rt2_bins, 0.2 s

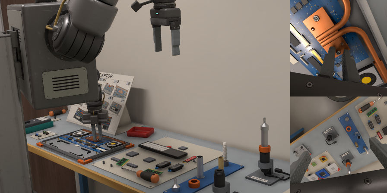R 369 -114 1291, 0 0 -100, 0 100 0, 110. L 317 560 834, 1 0 -100, 90 -44 1, 14. Base. Camera -189 -1300 1457, 37 90 -23, 92 -39 -6

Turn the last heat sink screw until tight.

0 128 128 128 128 128 128 0 128 128 128 128 130 209 222 128 128 128
